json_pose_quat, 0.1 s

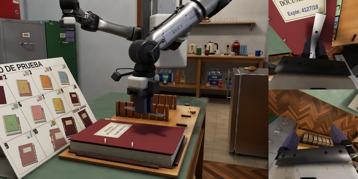R 508 102 330, 0 0 -100, 0 100 0, 94. L 270 684 124, 0 -1 -100, -78 -62 1, 17. Base. Camera 443 1432 340, -18 -96 -20, -98 19 0
{"right": {"position": [0.508, 0.102, 0.330], "rotation": [0.000, 0.000, 1.000, 0.000], "gripper": 0.094}, "left": {"position": [0.270, 0.684, 0.124], "rotation": [0.003, 0.901, -0.434, 0.001], "gripper": 0.017}, "base": [0.000, 0.000, 0.000]}

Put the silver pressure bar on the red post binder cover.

{"left": {"position": [0.314, 0.723, 0.118], "rotation": [-0.001, 0.943, -0.333, 0.000], "gripper": 0.000}}
